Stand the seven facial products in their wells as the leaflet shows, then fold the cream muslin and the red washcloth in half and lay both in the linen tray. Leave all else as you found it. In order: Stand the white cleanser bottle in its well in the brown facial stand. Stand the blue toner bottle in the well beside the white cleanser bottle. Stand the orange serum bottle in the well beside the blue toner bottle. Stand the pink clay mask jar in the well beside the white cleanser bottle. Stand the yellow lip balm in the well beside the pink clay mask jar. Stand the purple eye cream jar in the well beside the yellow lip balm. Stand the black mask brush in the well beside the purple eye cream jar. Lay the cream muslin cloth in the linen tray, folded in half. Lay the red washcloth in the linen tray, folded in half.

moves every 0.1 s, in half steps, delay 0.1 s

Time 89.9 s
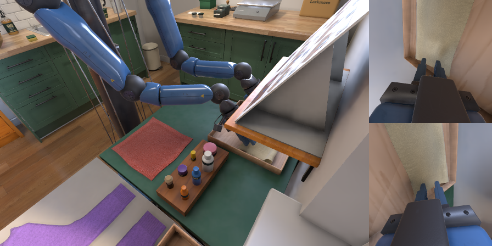C542 R553643373551577461561436454023e444591401 L582643411550577461438564546023e485600476

R493504505 L493504505
L498500501
hold
hold
hold
R498504501 L492504506
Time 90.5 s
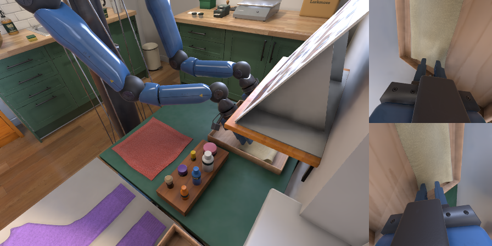C542 R551644375549579463563438452023e443591401 L580644413548579463437561548023e484600477

R498510501 L485508511
R498516501 L487514510
R498516501 L493516505
R500510500 L498512501
hold
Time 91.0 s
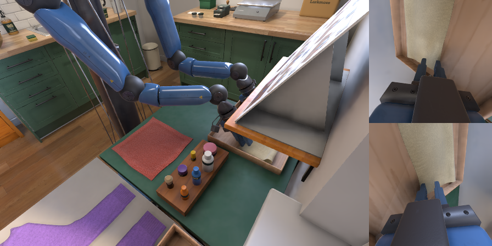C542 R551646375549579462563438453022e443591402 L578646415549579463437561548023e481601478

R505506496 L504508498
R510506493 L508508494
R513506490 L513508490
R512506488 L515508489
R514506487 L515508489
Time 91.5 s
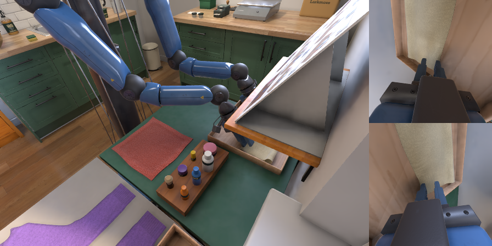C542 R552646374549578462563438453022e445590401 L579646414549579463437561548023e483600477

R515506489 L515508489
R513506490 L513508490
R510506489 L511508491
hold
hold
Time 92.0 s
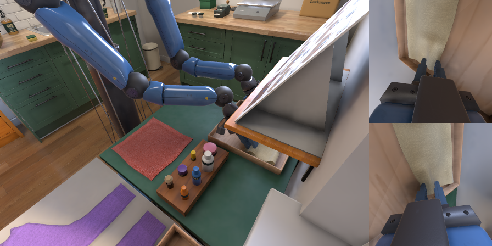C542 R556646371549579463563438453022e449587400 L582646411549579463437561548023e486599475

R501506497
hold
R499504498 L501506497
R498490501501500502500 L503492497
R495470504 L502474499
R487446510 L493450505
